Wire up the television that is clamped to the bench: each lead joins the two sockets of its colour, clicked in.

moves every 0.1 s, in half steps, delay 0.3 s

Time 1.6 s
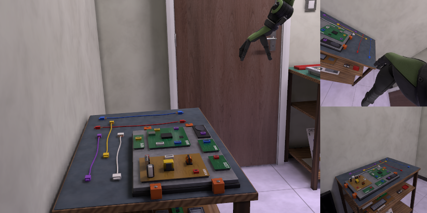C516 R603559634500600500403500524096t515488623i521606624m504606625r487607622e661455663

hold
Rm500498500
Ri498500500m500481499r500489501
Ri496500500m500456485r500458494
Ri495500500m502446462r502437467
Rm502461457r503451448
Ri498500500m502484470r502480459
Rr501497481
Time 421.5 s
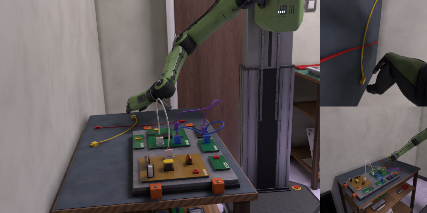C516 R466615637473557578406501466023t516520625i515573626m507544574r490540566e528544665

hold
hold
R498502504
R495504509
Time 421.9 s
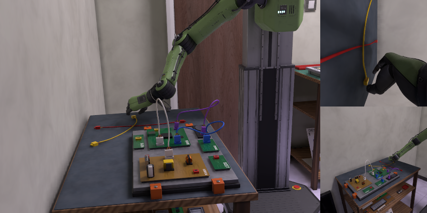C516 R466617638472561574406497467023t516520625i515573626m507544574r490540566e528543666

R494508513
R494512513498500500500
R494516513496500498500
R495516511
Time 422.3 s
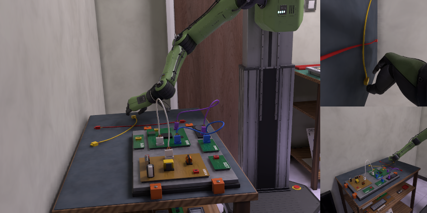C516 R465617640472561574406497467023t516520625i515573626m507544574r490540566e528543666

R497512510
R499508506498498500500
R500506504498500500500
R500502502498500500500
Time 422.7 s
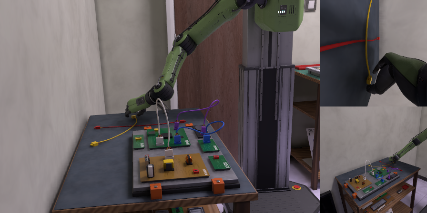C516 R464620642473562573406498467023t516520625i515573626m507544574r490540566e528544667

hold
R500500500
hold
hold
Rt499505500i500494500
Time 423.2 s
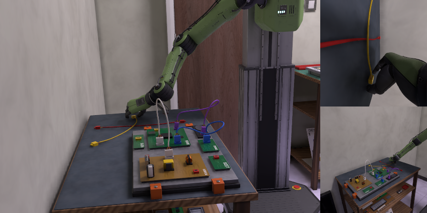C516 R464621643473563572406497467023t516520625i515573626m507544574r490540566e528544667

Rt499506500i500493500
Rt500506500i500493500
Rt500506500i500493500
Rt500505500i500493500
Rt500505500i501493500
Rt500506500i501492500
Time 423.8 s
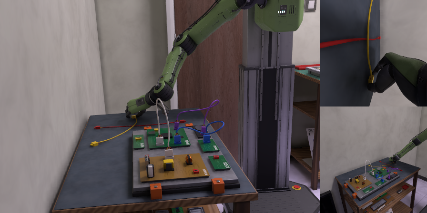C516 R464621643473563572406497467014t515526625i515567626m507544574r490540566e528544667

Rt500505498i501493498
Rt501513496i502487495m500500498r500500497
Rt502520492i504481491m500500497
Rt502522493i503480492m500500497r500500497
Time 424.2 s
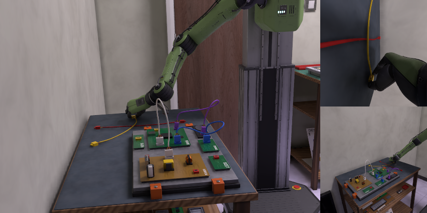C516 R464621643473563572406497467007t515530625i515561627m507544574r490540566e528544667

Rt502521493m500500497r500500497
Rm500500497
Ri504480492m500500497r500500497
hold
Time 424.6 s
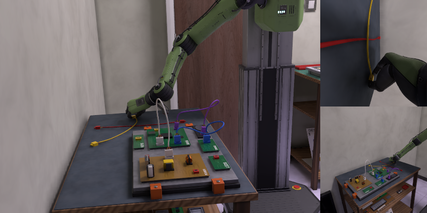C516 R464621643473563572406497467005t515531624i515559626m507544571r490540563e528544667

Rm500500497r500501497
hold
Rt503520493m500500497r500501498
hold
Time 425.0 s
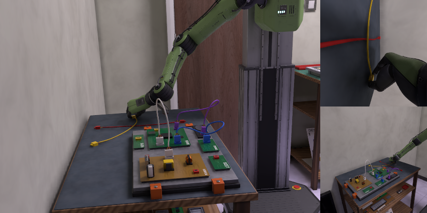C516 R464621643473563572406497467005t515532624i517560626m507544568r490541559e528544667

Rt504520493m500501498r500501498
hold
R500498500
R500490500e500490500
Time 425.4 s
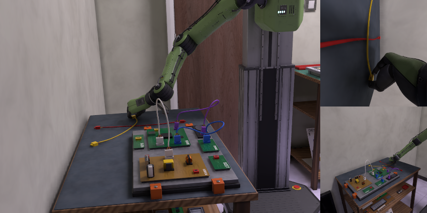C516 R464621643473563572406497467005t514532624i518560626m507544564r490542557e528544667

R500476500e500476500
R500458500e500460500
R502444500e498450502
R502440500e496446504
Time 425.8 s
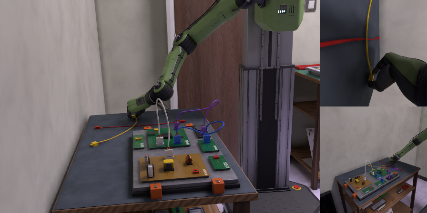C516 R464620643472563572406497467006t515532624i518560626m507545563r490543556e528543667

R500442500e498448504
R500448502e498452502
R500454502t504520493m500500499r500501500e500456500
R502468502e504462496
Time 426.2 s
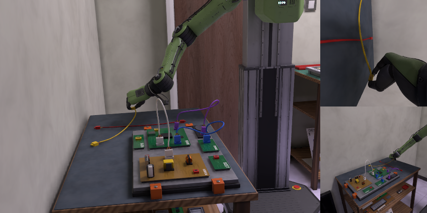C516 R464608643472563573406496466006t515532624i518560626m507545563r490543556e528531668

R502484500
hold
hold
hold
